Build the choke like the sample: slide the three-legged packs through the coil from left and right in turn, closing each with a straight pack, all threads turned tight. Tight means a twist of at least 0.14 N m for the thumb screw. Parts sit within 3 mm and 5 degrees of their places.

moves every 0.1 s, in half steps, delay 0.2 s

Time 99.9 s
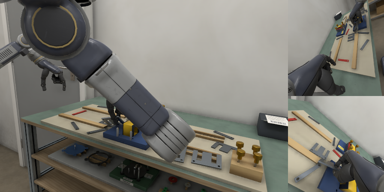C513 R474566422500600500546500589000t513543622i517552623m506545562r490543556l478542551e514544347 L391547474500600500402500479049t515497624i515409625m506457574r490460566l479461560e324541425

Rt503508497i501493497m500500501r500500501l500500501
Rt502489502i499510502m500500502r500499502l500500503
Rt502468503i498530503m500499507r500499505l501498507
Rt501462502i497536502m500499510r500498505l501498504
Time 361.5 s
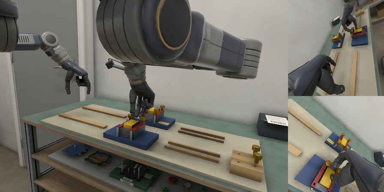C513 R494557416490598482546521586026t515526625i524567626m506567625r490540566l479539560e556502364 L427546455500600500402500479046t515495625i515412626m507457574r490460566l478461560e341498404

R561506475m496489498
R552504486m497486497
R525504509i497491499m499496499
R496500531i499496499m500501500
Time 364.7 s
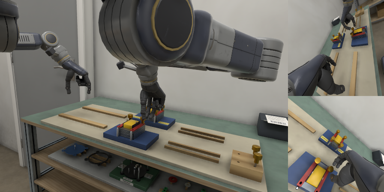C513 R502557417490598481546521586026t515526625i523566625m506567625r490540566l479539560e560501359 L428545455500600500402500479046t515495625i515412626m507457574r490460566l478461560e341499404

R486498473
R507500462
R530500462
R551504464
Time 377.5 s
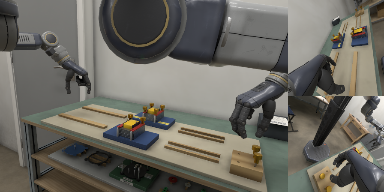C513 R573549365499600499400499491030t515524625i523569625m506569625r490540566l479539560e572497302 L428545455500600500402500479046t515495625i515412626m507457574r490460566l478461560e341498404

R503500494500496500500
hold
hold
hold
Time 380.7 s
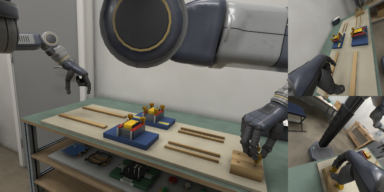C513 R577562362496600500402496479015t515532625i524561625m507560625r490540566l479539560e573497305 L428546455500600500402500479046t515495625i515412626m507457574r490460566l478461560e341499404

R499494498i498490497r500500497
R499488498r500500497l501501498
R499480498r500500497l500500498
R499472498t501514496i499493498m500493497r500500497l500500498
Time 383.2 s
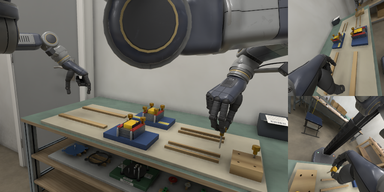C513 R553547374497600500422497438012t515534624i524562625m506560625r490543556l478542551e573482320 L427546455500600500402500479046t515495625i515412626m507457574r490460566l478461560e341499404

R400494542502446499500e471488604
R401494543502446499500e458476608
R401496543502448499500e445482610
R401496543503448501500e438498605
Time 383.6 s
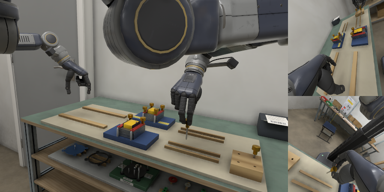C513 R531547384498600500454499411011t514535624i524561625m506560626r490543556l478542551e569480341 L428545455500600500402500479046t515495625i515412626m507457574r490460566l478461560e341499404

R401496543503446501500e425500603
R403496540502448499500t503519493i497490496e411486597
R417496535502456499500e414482577
R434496528502464499500e430494555
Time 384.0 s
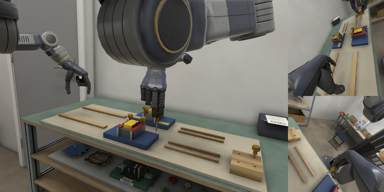C513 R508546394499600500494500400011t514535624i524561625m506560626r490543556l478542551e555478365 L427546455500600500402500479046t515495625i515412626m507457574r490460566l478461560e341499404

R457496516502476499500e453506536
R477498508500486500500e474504518
R492500502501494502500
R499498498
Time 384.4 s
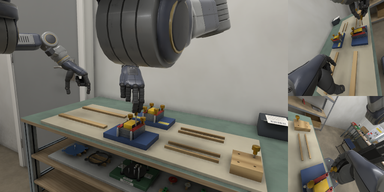C513 R493545401500600501521501402011t515535624i523562625m506560626r490543556l478542551e539476379 L427546455500600500402500479046t515495625i515412626m507457574r490460566l478461560e341499404

hold
hold
hold
hold
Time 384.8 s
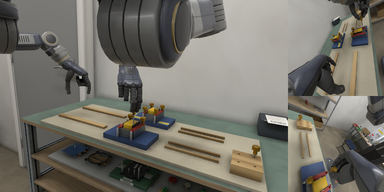C513 R492545401499600501524501403011t515535624i523562625m506560626r490543556l478542551e538476379 L427546455500600500402500479046t515495625i515412626m507457574r490460566l478461560e341499404

R503500496
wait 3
R501500497
R500504496499500498500
R500508496497500499500
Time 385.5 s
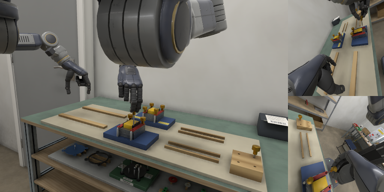C513 R492545401499600501524501403011t515535624i523562625m506560626r490543556l478542551e538476379 L427546455500600500402500479046t515495625i515412626m507457574r490460566l478461560e341499404

R501508497
R501506497
R501508497
R501510497
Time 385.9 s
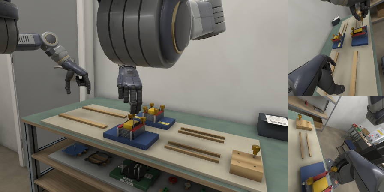C513 R492547401500600499524500403011t515535624i523562625m506560626r490543556l478542551e537477380 L427546455500600500402500479046t515495625i515412626m507457574r490460566l478461560e341499404

R501510497
R501510497
R501498497
hold
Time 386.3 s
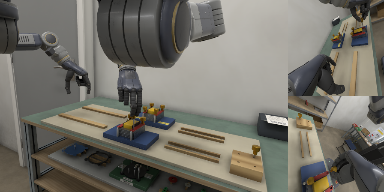C513 R492549401500600500524500403011t515535624i523562625m506560625r490543556l478542551e537479380 L427546455500600500402500479046t515495625i515412626m507457574r490460566l478461560e341499404

hold
R501500497
hold
hold
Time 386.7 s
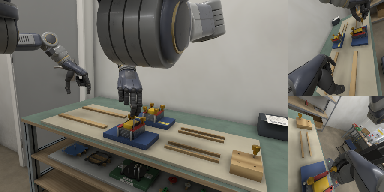C513 R492549401500600500524500403011t515535624i523562625m506560625r490543556l478542551e538479380 L427546455500600500402500479046t515495625i515412626m507457574r490460566l478461560e341499404

hold
R501498497t501519493i499489496m500489495
R501496497
hold
R502498495
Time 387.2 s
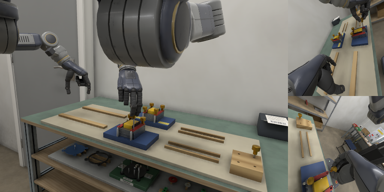C513 R492549401500600500524500403011t515535624i524562625m506560625r490543556l478542551e538479380 L427546455500600500402500479046t515495625i515412626m507457574r490460566l478461560e341499404

R502502495
R501506497
R501510497
R501512497
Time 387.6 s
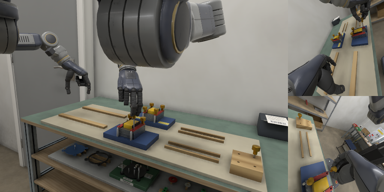C513 R492549401500600500524500403011t515535624i524561624m507560625r490543556l478542551e538479380 L427546455500600500402500479046t515495625i515412626m507457574r490460566l478461560e341499404

R502498499
hold
hold
hold
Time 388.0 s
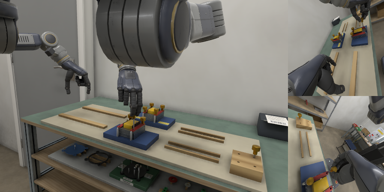C513 R492549401500600500524500403011t514534624i524561624m507560625r490543556l478542551e538479380 L427546455500600500402500479046t515495625i515412626m507457574r490460566l478461560e341499404

R500500496
Rt503520493
hold
R501496497
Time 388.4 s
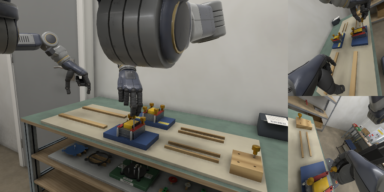C513 R492549401500600500524500403011t514534624i524561624m507560625r490543556l478542551e538479380 L427546455500600500402500479046t515495625i515412626m507457574r490460566l478461560e341499404

R501496497501500502500
R499498498503500501500
R499500498
R499504498
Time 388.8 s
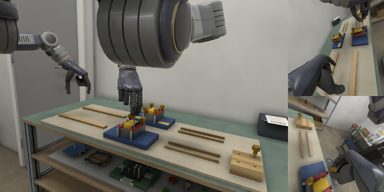C513 R492548401499600500524500403011t515534624i524561624m507560625r490543556l478542551e538479380 L427546455500600500402500479046t515495625i515412626m507457574r490460566l478461560e341499404

R499510498
R501512497
R501498497
hold
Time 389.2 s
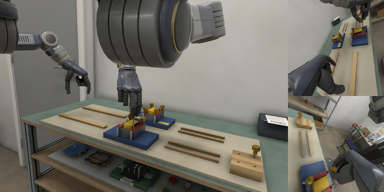C513 R491549401499600501524501403011t515534624i524561624m507559625r490543556l478542551e538480380 L427545455500600500402500479046t515495625i515412626m507457574r490460566l478461560e341499404

hold
hold
hold
hold
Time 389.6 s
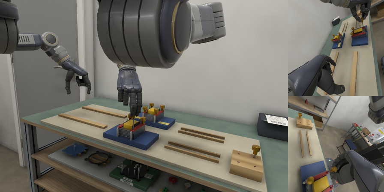C513 R492549401499600501524501403011t515534624i524561624m507559625r490543556l478542551e538480380 L427546455500600500402500479046t515495625i515412626m507457574r490460566l478461560e341499404

hold
R501496497
hold
R504498498
R506500499
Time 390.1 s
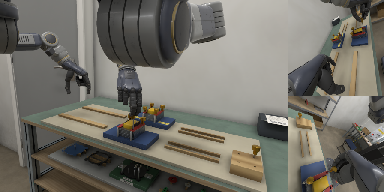C513 R491548401499600501524501403011t515534624i524561624m507559625r490543556l478542551e538480380 L427546455500600500402500479046t515495625i515412626m507457574r490460566l478461560e341499404

R504504498
R501508497
R501512497t504520493
R501498497
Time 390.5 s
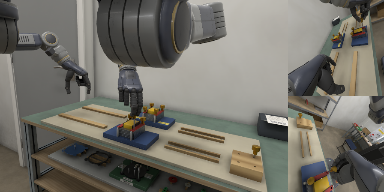C513 R492549401499600501524501403011t515534624i524561624m507559625r490543556l478542551e538480380 L427546455500600500402500479046t515495625i515412626m507457574r490460566l478461560e341499404

hold
hold
R501500497
hold
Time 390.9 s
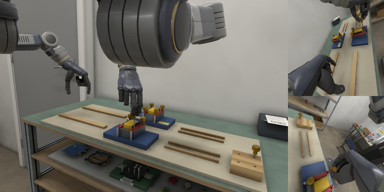C513 R492549401499600501524501403011t517534624i524561624m507559625r490543556l478542551e539480380 L427546455500600500402500479046t515495625i515412626m507457574r490460566l478461560e341499404

Rt501521493i497490497m499491496
Rt500515495i498493498m499494497
R501498497m499494498
R501496497
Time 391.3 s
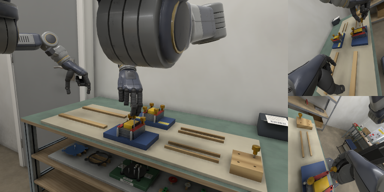C513 R492549401499600501524501403011t517534624i523561625m506559625r490543556l478542551e539480380 L427546455500600500402500479046t515495625i515412626m507457574r490460566l478461560e341499404

R499496494501500502500
R498500492t500514496
R501504493m500493497
R500508496
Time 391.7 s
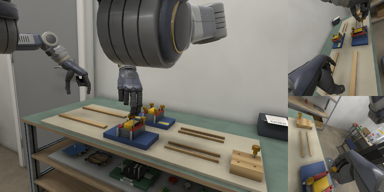C513 R492548401499600501524501403012t516534624i524562625m506559625r490543556l478542551e539480380 L427546455500600500402500479046t515495625i515412626m507457574r490460566l478461560e341499404

R501510497
R501512497
R501512497
R501510497
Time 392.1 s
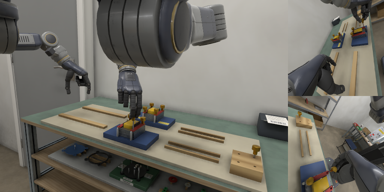C513 R492550400499600501524501403012t516534625i524562625m506559625r490543556l478542551e539481380 L427546455500600500402500479046t515495625i515412626m507457574r490460566l478461560e341499404

R501508497
R501510497
R501510497
R501510497e498500501
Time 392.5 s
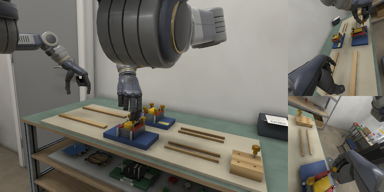C513 R492553400499600501524501403012t516534625i524562625m506559625r490543556l478542551e539483380 L427546455500600500402500479046t515495625i515412626m507457574r490460566l478461560e341499404

R501510497
R501510497
R501510497t499514495m500494497
R501510497
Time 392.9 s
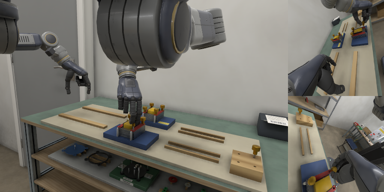C513 R492555400499600501524501403012t516534625i524562625m506559625r490543556l478542551e539484380 L427546455500600500402500479046t515495625i515412626m507457574r490460566l478461560e341499404

R501510497
R501508497
hold
R501500493t501517495
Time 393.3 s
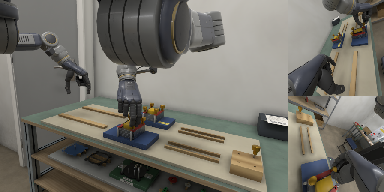C513 R492558400499600501524501403012t515534624i524561625m506560625r490543556l478542551e539485380 L427546455500600500402500479046t515495625i515412626m507457574r490460566l478461560e341499404

Rt501519494m500494498
Rt502522492i498492497m500493497
R501500493501512502500t502523492
R501500493501544502500e522504486
R501500493499572503500
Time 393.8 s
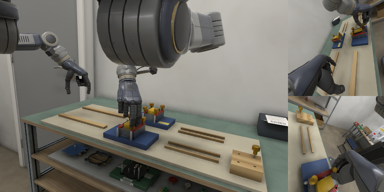C513 R492558401499600501523502403012t514533625i523560624m506558625r490543556l478542551e539486380 L427546455500600500402500479046t515495625i515412626m507457574r490460566l478461560e341499404

R499500494499584503500e546514467
R499500494498588501500e552510457
R499500494499588503500e552506452
R499500494497576504500t503515496i499495499m500495498
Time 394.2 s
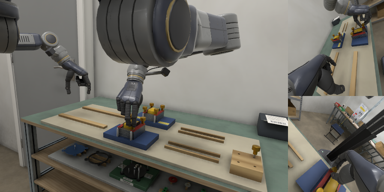C513 R492558401499600502469502405012t513533625i523560624m506558625r490543556l478542551e546487375 L427546455500600500402500479046t515495625i515412626m507457574r490460566l478461560e341499404

R498500492499542503500t501504500i500499500m500499500
Rt501499500i500501500m500501500
R499500494500502500500t501499500i500503500m500503500
R500500496501502497500t501498499i500505500m500504500
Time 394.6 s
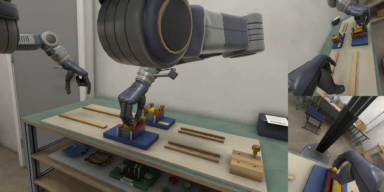C513 R492558401498600502432501427014t512530625i523559624m506559625r490543556l478542551e556488366 L427546455500600500402500479046t515495625i515412626m507457574r490460566l478461560e341499404

R500498496509502491500t501496499i500506500m500507500r500499501l500500501
R499496494515500485500t502496499i501504501r500498503l501498503e497466499
R498494496517500482500t502498499r500498506l501497504
R499496494516500483500t502500500r500500505l500499504
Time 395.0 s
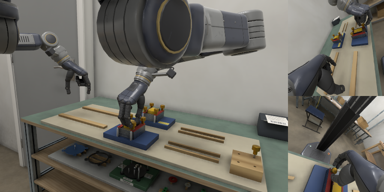C513 R492558400503600507432507427023t513527624i523565624m506565625r490542557l478542552e556487366 L427546455500600500402500479046t515495625i515412626m507457574r490460566l478461560e341499404

R507498483509500491500i500501500r500500503l500500503
R519498476r500500502l500500503
R532498483r500500502
R534498500500500500500r500500502e510496485
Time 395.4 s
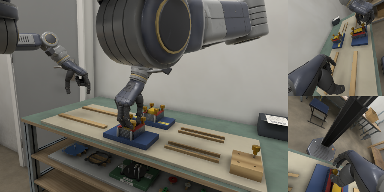C513 R493558398513598515433520429026t515526624i524567625m506567625r490541562l478540557e555480365 L427546455500600500402500479046t515495625i515412626m507457574r490460566l478461560e341499404

R519500519m500501500r500500502l501500501e497498504
R498500535l501500501
R476500540r500499501
R457500543m498497500r500499501
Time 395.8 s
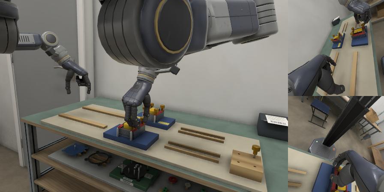C513 R498557400513598515433520428027t515526624i523567625m507569625r490541565l478539559e558480362 L428545455500600500402500479046t515495625i515412626m507457574r490460566l478461560e341499404

R451502535m497490499e469504535
R457502516m498488498
R477502487i498491499m500497499
R500498462i500497500m500501500
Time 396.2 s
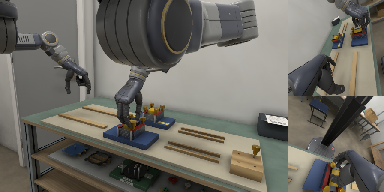C513 R490557406513598515433520428029t515526624i524572626m506568625r490540566l479539559e552482369 L427546455500600500402500479046t515495625i515412626m507457574r490460566l478461560e341499404

R526496450e530488466
R542498455i500501500e533488460
R544500477
R537500501
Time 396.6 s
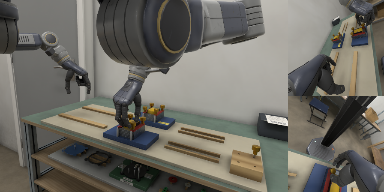C513 R492557399513598515433520429026t515526624i524567625m506567625r490540566l479539559e554480366 L427545455500600500402500479046t515495625i515412626m507457574r490460566l478461560e341499404

R518500522
R498500535
R476498540e469506539
R457500543e465504541
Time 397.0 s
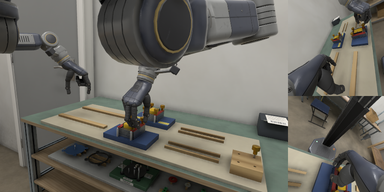C513 R498558400513598515433520428027t515526624i524567625m507569625r490540566l479539559e558480362 L427546455500600500402500479046t515495625i515412626m507457574r490460566l478461560e341499404

R451502535m497489498e469504535
R457502516m498488497
R477502487i498491499m500497500
R500500462m500501501
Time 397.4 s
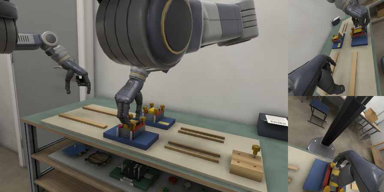C513 R490557406513598515433520428029t515526624i524572626m506567625r490540566l479539559e552481369 L427546455500600500402500479046t515495625i515412626m507457574r490460566l478461560e341499404

R526498450i500499500e530488466
R542498455i500501500e533488460
R544498477
R537500501
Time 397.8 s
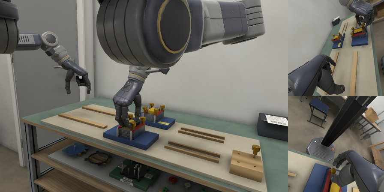C513 R492558399513598515433520429026t515526624i523566625m506567626r490540566l479539559e554480366 L427545455500600500402500479046t515495625i515412626m507457574r490460566l478461560e341499404

R518500522
R498498535
R475498538e469506539
R457500543e465504541
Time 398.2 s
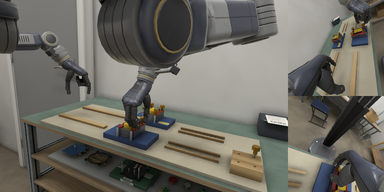C513 R498558400513598515433520428027t515526624i523567625m507569626r490540566l479539559e558480362 L427546455500600500402500479046t515495625i515412626m507457574r490460566l478461560e341499404

R449502536m496490498e464504539
R457502516m498488497
R477502487i498491499m500497499
R500500462i499497500m500501500
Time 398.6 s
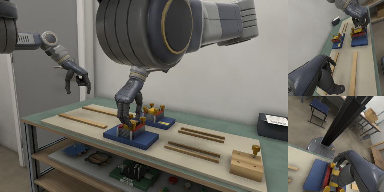C513 R490557406513598515433520428029t515526624i524572626m506567625r490540566l479539559e552481369 L427545455500600500402500479046t515495625i515412626m507457574r490460566l478461560e341499404

R526498450
R540498456i500501500e533490460
R544498477e525490466
R537500501
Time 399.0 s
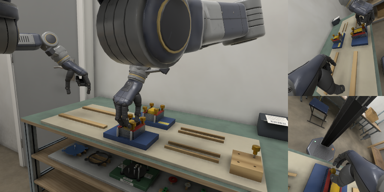C513 R492557399513598515433520429026t515526624i523566626m506567625r490540566l479539559e554481366 L427545455500600500402500479046t515495625i515412626m507457574r490460566l478461560e341499404

R518500522
R498500535
R476498540
R457498543e463506545
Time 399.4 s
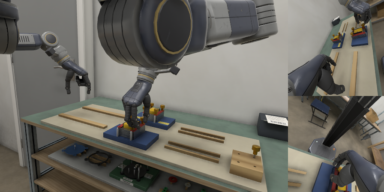C513 R498558400513598515433520428027t515526624i523567625m506569625r490540566l479539559e558480362 L427546455500600500402500479046t515495625i515412626m507457574r490460566l478461560e341499404

R451502535m498489498e464502539
R457504516m499488497e478502523
R477502487i498491498m500497499e498496501
R502498461i500497499m500501500
